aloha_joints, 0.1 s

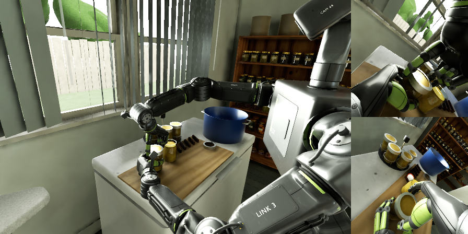R joints 91 9 -106 63 87 -112 160, 528 -137 111, -1 0 -100, -31 -95 0, 84, tips 16 -3 124, 24 96 125, 7 95 125, -10 42 58, -22 41 53. L joints 42 11 -60 65 123 -24 -3, 530 -139 64, -25 -94 -21, -97 26 0, 60, tips 15 -9 124, 21 -84 125, 4 -85 125, -13 -85 122, -28 -81 109. Torso joints 464. Base. Camera 309 562 527, 18 -92 -34, -98 -20 4
[0.729, 0.198, -1.046, 1.129, 2.147, -0.410, -0.058, 0.63, 0.015, -0.009, 0.124, 0.021, -0.084, 0.125, 0.004, -0.085, 0.125, -0.013, -0.085, 0.122, -0.028, -0.081, 0.109, 1.590, 0.154, -1.849, 1.094, 1.510, -1.949, 2.791, 0.87, 0.016, -0.003, 0.124, 0.024, 0.096, 0.125, 0.007, 0.095, 0.125, -0.010, 0.042, 0.058, -0.022, 0.041, 0.053, 0.464, 0.000, 0.000, 0.000]

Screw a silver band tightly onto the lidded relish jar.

[0.726, 0.195, -1.042, 1.125, 2.150, -0.414, -0.064, 0.47, 0.016, -0.047, 0.116, 0.021, -0.065, 0.123, 0.005, -0.072, 0.123, -0.013, -0.080, 0.122, -0.028, -0.080, 0.109, 1.648, 0.210, -1.917, 1.294, 1.424, -1.843, 2.613, 0.89, 0.015, -0.003, 0.124, 0.024, 0.097, 0.125, 0.007, 0.097, 0.125, -0.010, 0.041, 0.061, -0.021, 0.039, 0.057, 0.465, 0.000, 0.000, 0.000]
